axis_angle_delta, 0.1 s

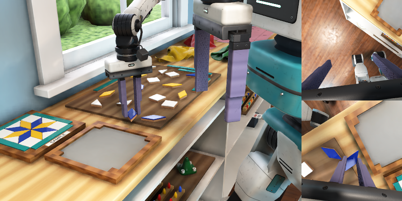R 427 -235 54, -1 0 -100, 98 19 -1, 30. L 340 180 252, 0 0 -100, 0 -100 0, 128. Base. Camera 571 701 485, -20 -90 -39, -97 22 -2

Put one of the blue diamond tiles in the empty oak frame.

right position: 3.6 3.7 -0.1; rotation: -0.02 -0.16 -0.99 3.5; gripper: 2.5
left position: 0.0 0.0 0.0; rotation: -0.89 0.43 -0.16 0.1
base: 0.0 0.0 0.0
